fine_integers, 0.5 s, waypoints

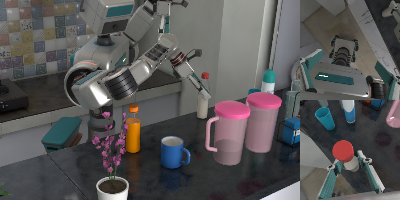R 550 -214 112, 63 11 -77, 17 -98 0, 45. L 340 -41 280, 0 0 -100, 0 -100 0, 144. Camera 609 -1931 793, -16 91 -39, 98 18 3
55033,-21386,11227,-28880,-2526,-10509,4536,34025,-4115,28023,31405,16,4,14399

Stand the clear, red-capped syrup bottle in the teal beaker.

54998,-21411,15790,-28872,-2535,-10519,3975,34029,-4121,28023,31406,15,4,14400
